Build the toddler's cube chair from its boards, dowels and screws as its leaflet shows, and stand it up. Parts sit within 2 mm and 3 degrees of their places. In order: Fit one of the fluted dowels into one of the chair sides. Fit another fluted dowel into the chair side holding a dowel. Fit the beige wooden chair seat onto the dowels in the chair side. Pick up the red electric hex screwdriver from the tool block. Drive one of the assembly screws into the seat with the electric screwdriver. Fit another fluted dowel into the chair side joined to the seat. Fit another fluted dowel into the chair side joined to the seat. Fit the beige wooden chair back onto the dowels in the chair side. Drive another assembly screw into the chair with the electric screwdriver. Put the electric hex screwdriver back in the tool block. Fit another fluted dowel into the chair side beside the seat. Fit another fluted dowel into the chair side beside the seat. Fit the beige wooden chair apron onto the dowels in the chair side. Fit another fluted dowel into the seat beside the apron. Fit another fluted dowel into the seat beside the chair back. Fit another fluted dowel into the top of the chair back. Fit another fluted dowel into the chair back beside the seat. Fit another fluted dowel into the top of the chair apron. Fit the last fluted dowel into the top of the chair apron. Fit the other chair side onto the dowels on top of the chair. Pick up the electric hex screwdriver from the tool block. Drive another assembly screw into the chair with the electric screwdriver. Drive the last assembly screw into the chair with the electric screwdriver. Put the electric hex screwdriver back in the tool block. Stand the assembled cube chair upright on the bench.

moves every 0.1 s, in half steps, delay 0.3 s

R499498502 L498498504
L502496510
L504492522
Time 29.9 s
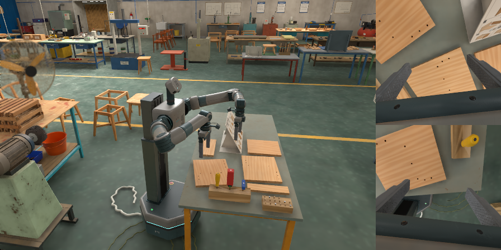C526 R526742626500600500461500408128e465689569 L595749696500600500539500592128e596693780

R498498504 L514486548
L523476577
L532468602
L538464619
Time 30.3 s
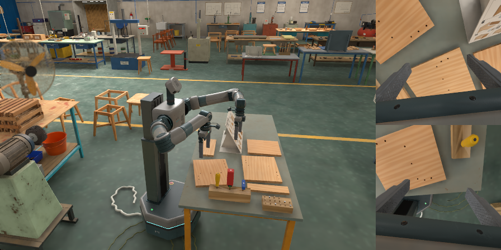C526 R526742625500600500461500408128e465689569 L596748697500600500539500592128e596693781

L540462627e482494608
L539462628
L541460629e471488604
L539460628e463478602
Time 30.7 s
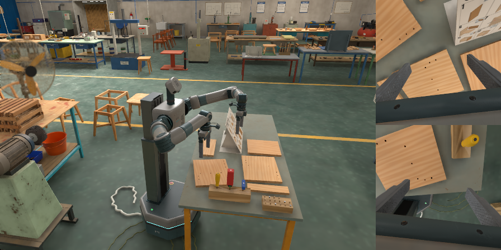C526 R526742626500600500461500408128e465689569 L601743714500600500539500592128e595692795

L542460628e460476594
L539460628e459486592
L541460629e456482585
L541462629e457488579
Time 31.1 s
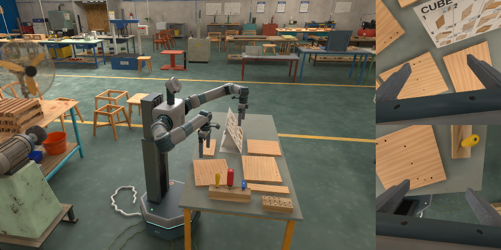C526 R526742626500600500461500408128e465689569 L609737736500600500539500592128e591690814

L539462624e460492569
L537464616e460488560
L529470596e465484545
L521476572
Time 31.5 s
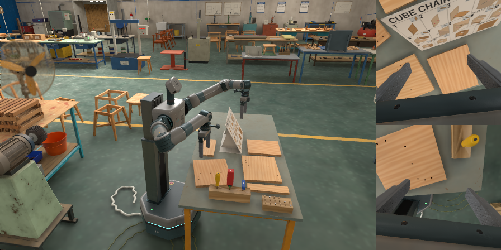C526 R526742626500600500461500408128e465689569 L616730758500600499539501592128e583687830

L512484542
hold
hold
hold
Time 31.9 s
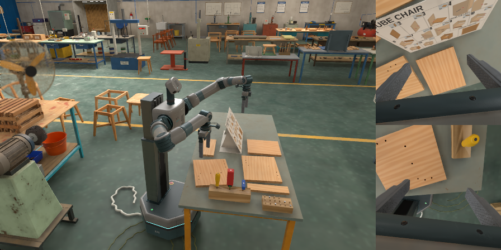C526 R526742626500600500461500408128e465689569 L621726774500600499539501592128e576685840

L497498501
hold
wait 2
L496498500
L496496500
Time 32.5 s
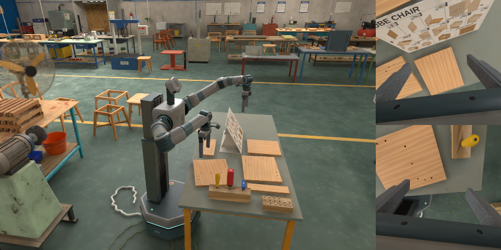C526 R526742626500600500461500408128e465689569 L622725775500600500539500592128e576685841

hold
hold
L497498501
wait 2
B500499501
B497495507
B493487517
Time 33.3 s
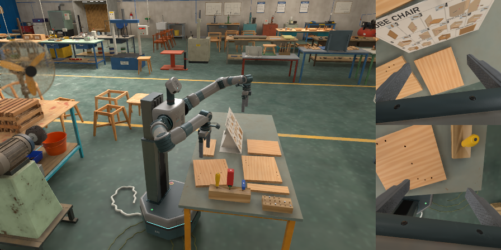C526 R526742626500600500461500408128e465689569 L622725775500600500539500592128e576685841

B489477528
B485467539
B482459549
B479452558
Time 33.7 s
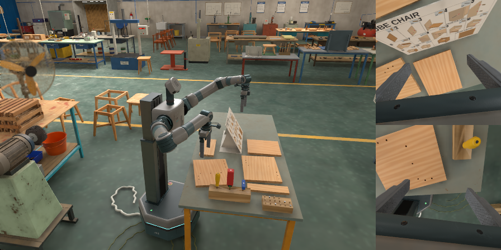C526 R527742626500600500464500407128e466689568 L618726779499600500536500593128e571685842

B477446566
B475441572
B474438576
B474436578
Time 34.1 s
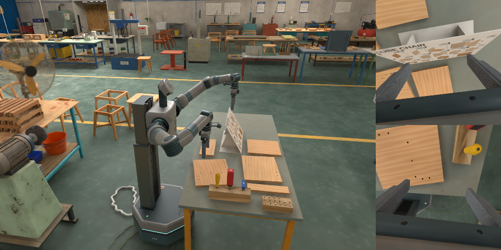C526 R528742624500600500479500402128e476689559 L595725789500600500521500598128e542685845

B473435579
B473436577
B474439574
B476443570
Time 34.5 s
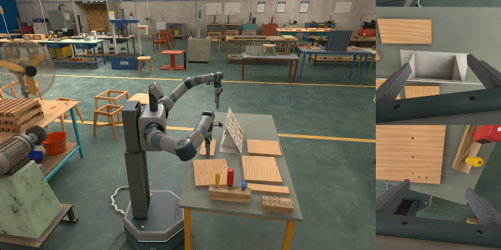C526 R531742623500600500501500400128e495689548 L559725798500600500499500600128e497685841

B478448564
B481454556
B483462547
B486471537
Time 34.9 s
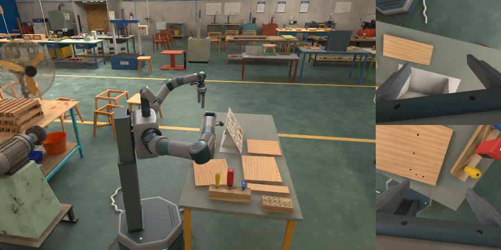C526 R534742622500600500523500403128e515689541 L524725799500600500477500597128e453685828

B490480525
B495489513
hold
hold
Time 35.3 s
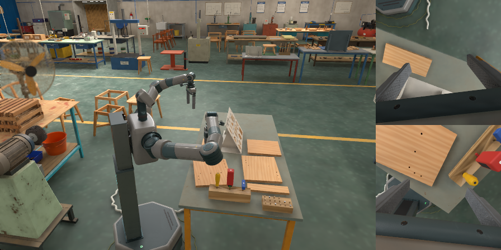C526 R536742622500600500535500406128e529689539 L503725796500600500465500594128e426685814

hold
hold
hold
hold
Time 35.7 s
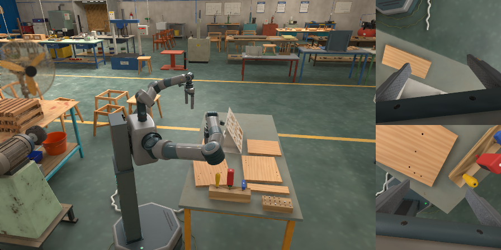C526 R536742623500600500536500407128e531689539 L501725796500600500464500593128e422685811

hold
hold
hold
hold
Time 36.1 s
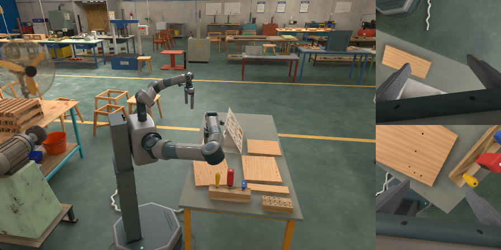C526 R536742622500600500536500407128e531689539 L501725796500600500464500593128e422685811

R508498493500502500460
R523498487500504500460
R548498473500508500460
R571500463500512500460
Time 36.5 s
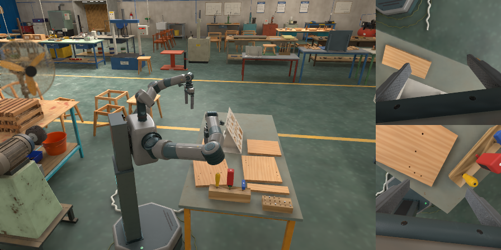C526 R536742622500600500536500407127e531689539 L501725796500600500464500593128e422685811

R593500451500516500460
R607498445501520498468
R614498440499520497500e492512485
R617498439499520497500
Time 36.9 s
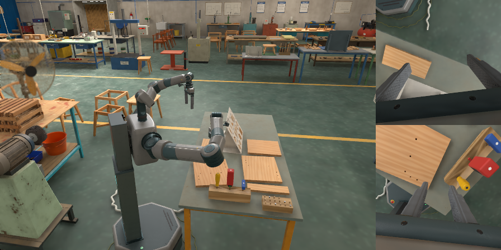C526 R545742618499600500531500405034e530691537 L501725796500600500464500593128e422685811

R616498441499520497500
R616498441499522497500
R616498441499522497500
R616500441499520497500
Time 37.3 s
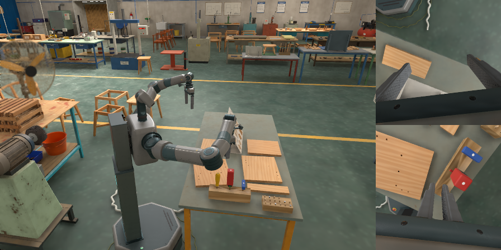C526 R564742608499600500520501402016e529694534 L501725796500600500464500593128e422685811

R616510441499520497500
R610524444499518497500e523504530
R598552450497518496500
R583578457497514496500
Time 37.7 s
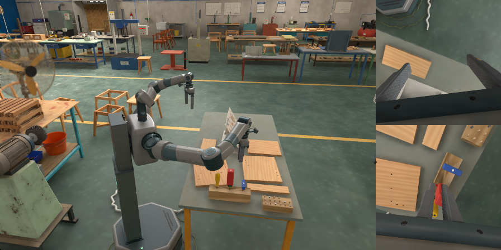C526 R584742598499600501508501400016e530695535 L501725796500600500464500593128e422685811

R570598464497512496500
R562608467499512497500
R559612470499510497500
R558612471499510497500
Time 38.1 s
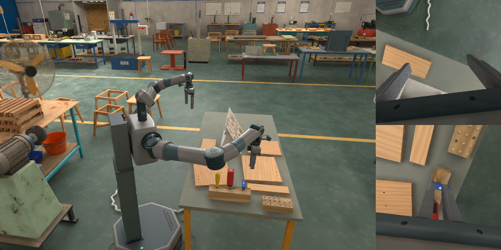C526 R601751590499600500498500400016e533698539 L501725796500600500464500593128e422685811

R557614473499510497500
R556612475500510496500
R553606476500510496500e526542541
R548596477499508497500
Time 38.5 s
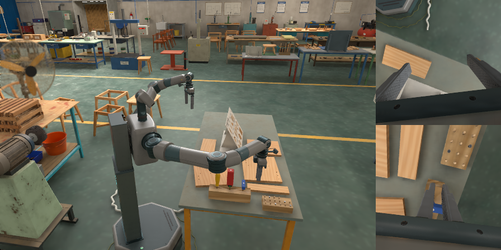C526 R611771585499600500492500400016e537705542 L501725796500600500464500593128e422685811

R537572481499506497500
R524548488
R513526493
hold
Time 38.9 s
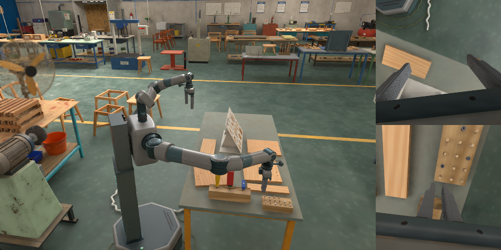C526 R620789580499600500486500401016e541713548 L501725796500600500464500593128e422686811

hold
hold
hold
hold
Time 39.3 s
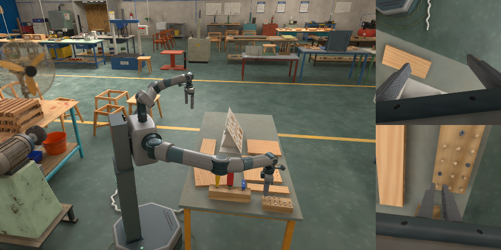C526 R623794579500600500485500401016e542716551 L501725796500600500464500593128e422686811

hold
hold
R496494500
hold
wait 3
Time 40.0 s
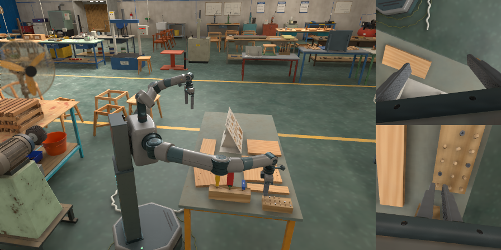C526 R623793579500600500485500401016e542716551 L501725796500600500464500593128e422686811

R497504501
R497512501502502501500
R499520502
R499524502
R499524502
R497518501
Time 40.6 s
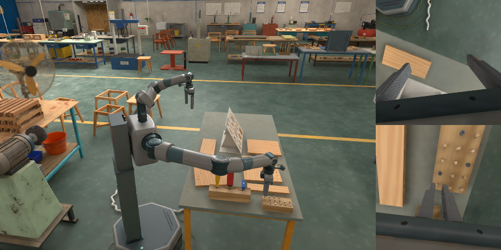C526 R623794579500600500485500401016e542716551 L501725796500600500464500593128e422686811

R498510499
hold
hold
hold
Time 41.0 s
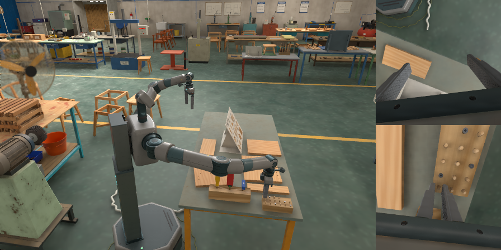C526 R623798580500600500484500401016e543718552 L501725796500600500464500593128e422686811

R497498501500500500484
hold
hold
hold
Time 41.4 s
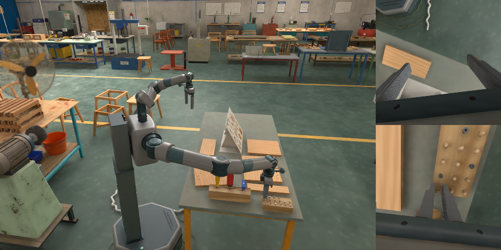C526 R623799579500600501484500401016e543719552 L501725796500600500464500593128e422686811

R496490498
R496478498
R498452499
R498424499
R495396502
R487376507
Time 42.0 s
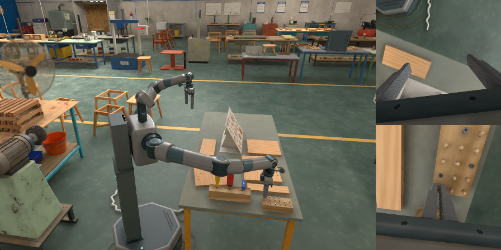C526 R623798579500600500484500401006e542718551 L501725796500600500464500593128e422686811

R476370517
R460372529
R444378539
R436382546e481444484
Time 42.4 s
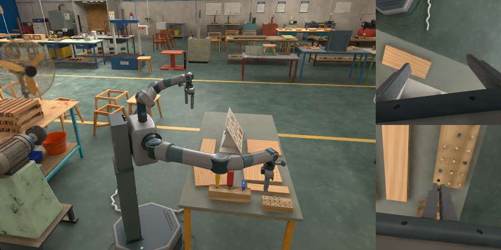C526 R622783580500600501484501401006e542712550 L501725796500600500464500593128e422686811

R432384548
R432384548
R430386547
R430386549
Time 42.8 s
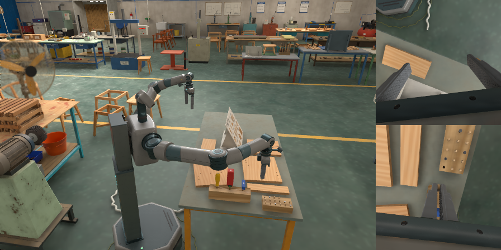C526 R615762585501600500484500401006e538702546 L501725796500600500464500593128e422686811

R421402556
R410428566
R397460573e492478498
R389490580e495486497
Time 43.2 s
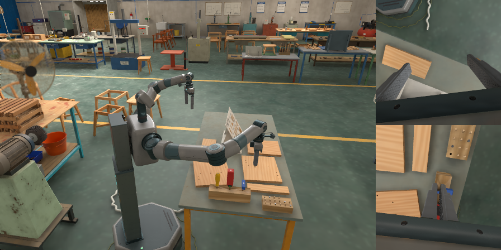C526 R603742594501600500484500401006e536694544 L501725796500600500464500593128e422686811

R386508581e496492498
R385518582
R385520582
R384522584
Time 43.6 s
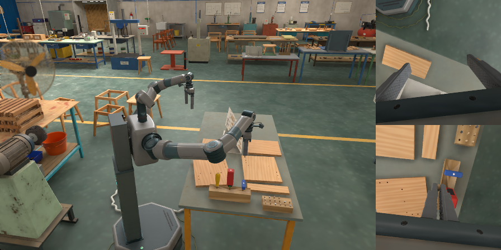C526 R587733606501600500484500401006e533689543 L501725796500600500464500593128e422686811

R384522584e514490530
R384522584e516486538
R388532582e521490542
R395550576e523496546
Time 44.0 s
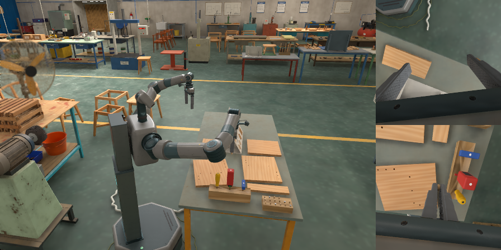C526 R569736620501600500484500401006e534688544 L501725796500600500464500593128e422686811

R407574567
R420598555
R430612549
R437620544
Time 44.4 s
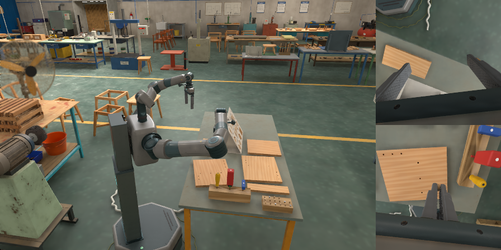C526 R550742634501600500484500401006e537686550 L501725796500600500464500593128e422686811

R439620543e533548553
R440620541e532550560
R440618541e532556564
R440618541e532564564
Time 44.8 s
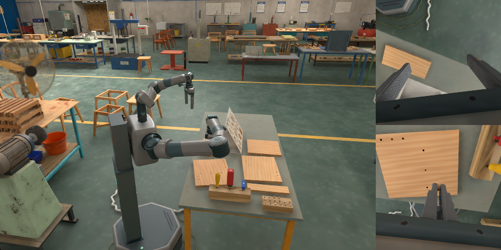C526 R538759643500600500484500401006e542691558 L501725796500600500464500593128e422686811

R444616539e529566567
R449610534
R460594524
R477570515
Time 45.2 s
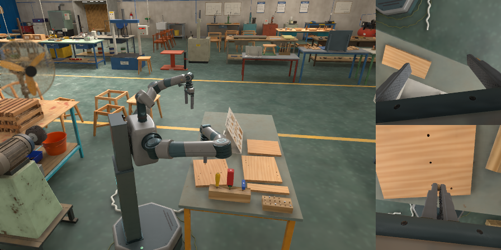C526 R528780650500600500484500401006e548700568 L501725796500600500464500593128e422686811

R489544503
R497522501
hold
R499500497
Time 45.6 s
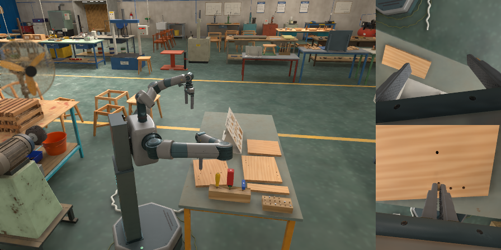C526 R521797655500600500484500401006e551711578 L501725796500600500464500593128e422686811

hold
hold
hold
hold
R499500497
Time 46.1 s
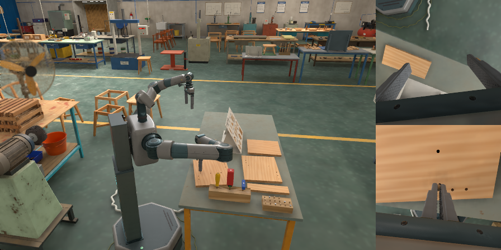C526 R521800655500600500484500401006e551713578 L501725796500600500464500593128e422686811

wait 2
R499504493
R500508491498500499500
R497510492
R498510495
R499510497
R499510497
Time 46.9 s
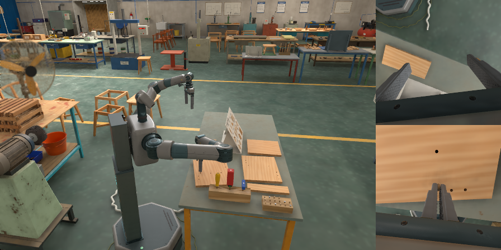C526 R521801655500600500484500401006e551714578 L501725796500600500464500593128e422686811

R498512499
R498516499
hold
hold
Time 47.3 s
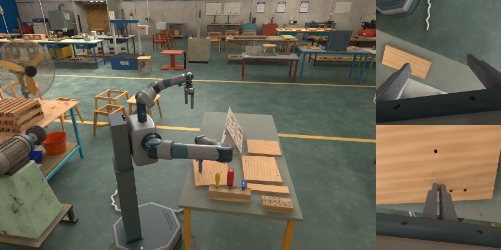C526 R521802654500600499484500401006e551714578 L501725796500600500464500593128e422686811

R499516497
hold
hold
R499508497
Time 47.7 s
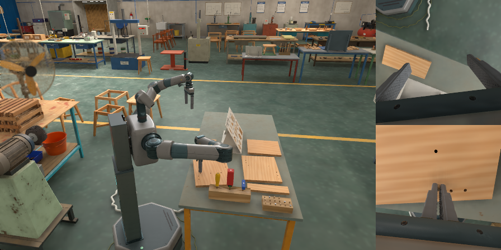C526 R521802654501600499484499401006e551715578 L501725796500600500464500593128e422686811

R499500497
R499494497
R498488499
hold
hold
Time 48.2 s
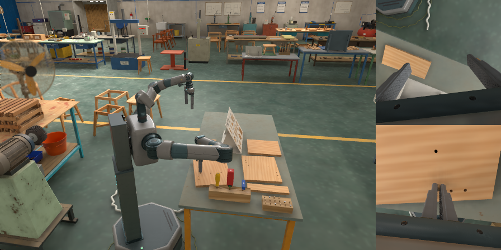C526 R521802654500600499484499401006e551715578 L501725796500600500464500593128e422686811

hold
hold
hold
R499502497502498501500
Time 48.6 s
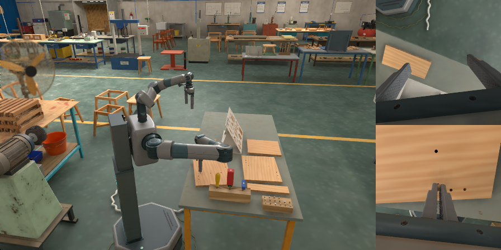C526 R521801654500600500484500401006e551714578 L501725796500600500464500593128e422686811

R498504499
R498506499
R498506499
R499508497
R499510497
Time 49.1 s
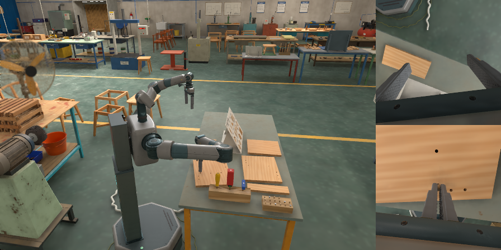C526 R521801655500600500485500401006e551714578 L501725796500600500464500593128e422686811

R499512497
R499510497
R499508497
hold
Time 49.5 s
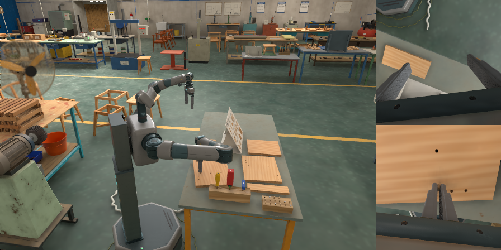C526 R521803655500600500485500401006e551715578 L501725796500600500464500593128e422686811

R499506497
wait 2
R499514497
R499522497
R499528497
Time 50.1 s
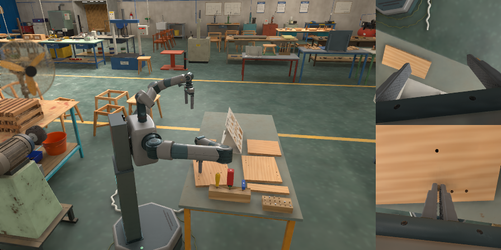C526 R521803655500600500485500401006e551716578 L501725796500600500464500593128e422686811

R499530497500500500500
hold
hold
R499512497
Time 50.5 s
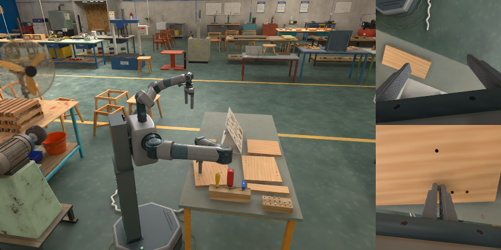C526 R521805655500600500485500401006e551717578 L501725796500600500464500593128e422686811

R499502497500500500510
R499500497
hold
hold
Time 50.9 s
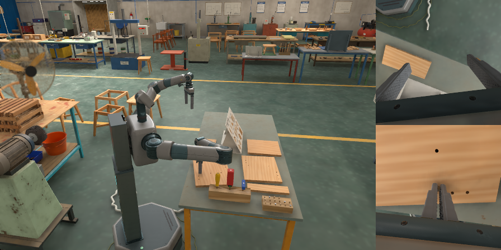C526 R521805655500600500485500401006e551718578 L501725796500600500464500593128e422686811

R496492498
R499484497
R502468496e499472497
R509442491
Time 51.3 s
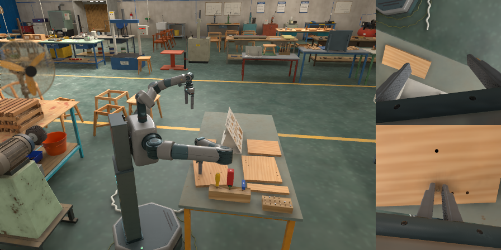C526 R521806655500600500485500401016e551718578 L501725796500600500464500593128e422686811

R517416484
R530398473
R542386463
R550382456
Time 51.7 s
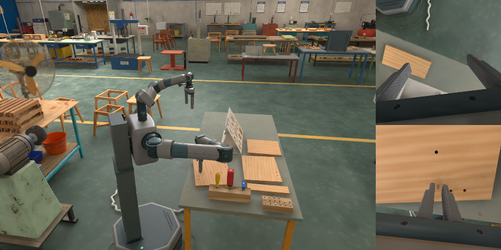C526 R522799654500600500485500401016e551714577 L501725796500600500464500593128e422685811

R551382454e468432432
R553382453
R553382453
R553382455
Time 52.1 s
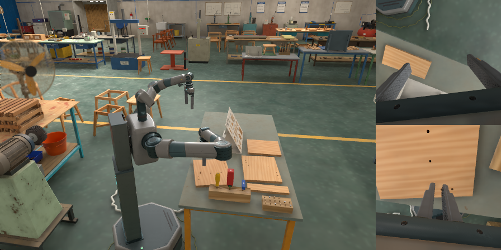C526 R529780648500600501485501401016e548703567 L501725796500600500464500593128e422685811

R553384453
R558390449e470464458
R566400442e469468459
R578422432e472482458
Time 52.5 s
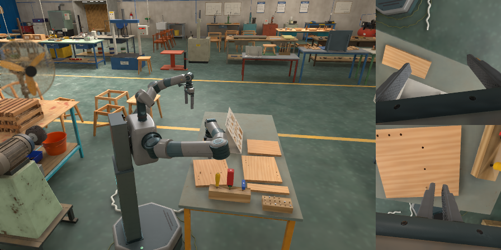C526 R538760640500600501485501401016e542693556 L501725796500600500464500593128e422685811

R590446423e476500459
R599466418e480510460
R603476414
R604482412498502499500
